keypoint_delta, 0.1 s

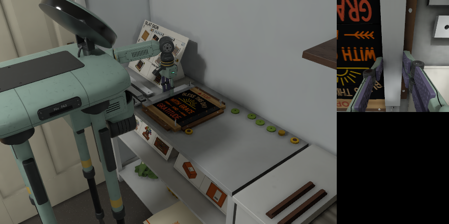R -35 806 1420, 0 100 0, -58 0 81, 35. Base. Camera 848, -3 55 84, 100 5 0

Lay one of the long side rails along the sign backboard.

R500500500509500488491500512
